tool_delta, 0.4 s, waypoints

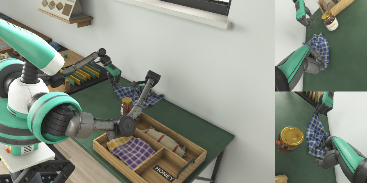R 76 800 1246, 10 99 4, -36 0 93, 20, tips 15 23 124, 15 71 126, 6 44 75, -10 40 66, -21 39 60. L -117 820 1423, 3 100 4, -83 0 56, 0, tips 14 -37 124, 17 -52 126, 7 -45 63, -10 -43 56, -22 -42 51. Base. Camera 888, 2 52 85, 100 -5 0

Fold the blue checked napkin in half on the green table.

R500500500500500500501t500499500i500500500m500500500r500500500l500500499 L501535494500500500500t502481493i504519491m500500501r500500500l501501500 B500500500
